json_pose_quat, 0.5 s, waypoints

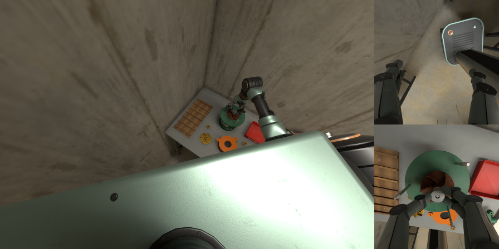R 462 -418 174, -1 0 -100, -55 -84 0, 17, tips 0 -18 145, 12 16 146, -12 18 146. L 70 275 53, 0 0 -100, -27 -96 0, 126, tips 0 75 146, 12 -74 147, -12 -74 147. Base. Camera 112 -15 867, 42 -10 -90, -23 -97 0
{"right": {"position": [0.462, -0.418, 0.174], "rotation": [0.000, -0.958, 0.287, 0.004], "gripper": 0.017, "thumb": [0.000, -0.018, 0.145], "index": [0.012, 0.016, 0.146], "middle": [-0.012, 0.018, 0.146]}, "left": {"position": [0.070, 0.275, 0.053], "rotation": [0.001, -0.991, 0.136, 0.000], "gripper": 0.126, "thumb": [0.000, 0.075, 0.146], "index": [0.012, -0.074, 0.147], "middle": [-0.012, -0.074, 0.147]}, "base": [0.000, 0.000, 0.000]}

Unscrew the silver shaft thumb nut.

{"right": {"position": [0.460, -0.418, 0.174], "rotation": [-0.001, -0.957, -0.290, 0.004], "gripper": 0.003, "thumb": [0.000, -0.003, 0.139], "index": [0.012, 0.004, 0.142], "middle": [-0.012, 0.005, 0.141]}, "left": {"thumb": [0.000, 0.075, 0.145]}}
